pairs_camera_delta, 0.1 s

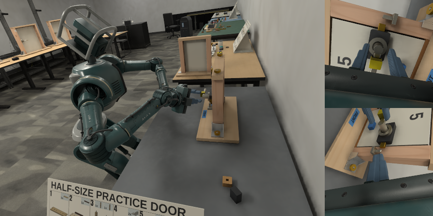R 151 -31 898, 72 4 69, 22 -96 -17, 0. L 195 -61 1030, 84 14 -52, 14 87 48, 40. Base. Camera 1378, -14 -87 -48

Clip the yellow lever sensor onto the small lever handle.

R: position x=+0 y=+0 z=+0 grip=+1 | L: position x=-5 y=+5 z=-6 rotation rx=+0.0 ry=+0.0 rz=+0.0 | base forward=+0 left=+0 turn_left=+0.0
